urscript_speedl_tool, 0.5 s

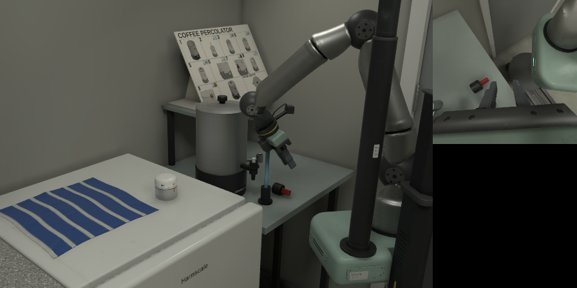R 227 533 1320, 53 84 10, 32 -9 -94, 31. Base. Camera 686, 0 34 94, 100 -1 0

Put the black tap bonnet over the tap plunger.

speedl(in_tool([0.012, -0.034, 0.067, -0.42, -0.70, 0.83]), a=5)
rq_move(184)
set_base([0.000, 0.000, 0.000])
